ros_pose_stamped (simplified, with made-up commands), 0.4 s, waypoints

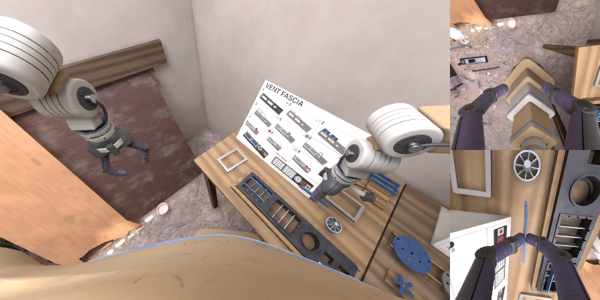R 287 -285 106, 0 0 -100, -76 65 0, 0, tips 0 -7 145, 0 7 146. L 293 297 210, 0 0 -100, 67 -74 0, 50, tips 0 34 146, 0 -33 147. Base. Camera 90 5 606, 58 5 -81, 8 -100 0
right_pose: {position: {x: 0.2869, y: -0.2854, z: 0.1059}, orientation: {x: -0.421, y: 0.907, z: -0.001, w: 0.000}}
right_gripper: {position: 0.0000}
right_thumb: {thumb_x: 0.0000, thumb_y: -0.0067, thumb_z: 0.1455}
right_index: {index_x: 0.0000, index_y: 0.0068, index_z: 0.1465}
left_pose: {position: {x: 0.2933, y: 0.2974, z: 0.2097}, orientation: {x: -0.933, y: -0.361, z: 0.000, w: 0.002}}
left_gripper: {position: 0.0503}
left_thumb: {thumb_x: 0.0000, thumb_y: 0.0335, thumb_z: 0.1462}
left_index: {index_x: 0.0000, index_y: -0.0333, index_z: 0.1469}
base: {forward: 0.0000, left: 0.0000, turn_left: 0.000}

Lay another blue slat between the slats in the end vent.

right_pose: {position: {x: 0.3078, y: -0.1499, z: 0.0961}, orientation: {x: -0.399, y: 0.917, z: 0.003, w: -0.001}}
right_thumb: {thumb_x: 0.0000, thumb_y: 0.0091, thumb_z: 0.1376}
right_index: {index_x: 0.0000, index_y: -0.0171, index_z: 0.1336}
left_pose: {position: {x: 0.2934, y: 0.2982, z: 0.2094}, orientation: {x: -0.933, y: -0.361, z: 0.000, w: 0.001}}
left_gripper: {position: 0.0501}
left_thumb: {thumb_x: 0.0000, thumb_y: 0.0338, thumb_z: 0.1464}
left_index: {index_x: 0.0000, index_y: -0.0334, index_z: 0.1468}
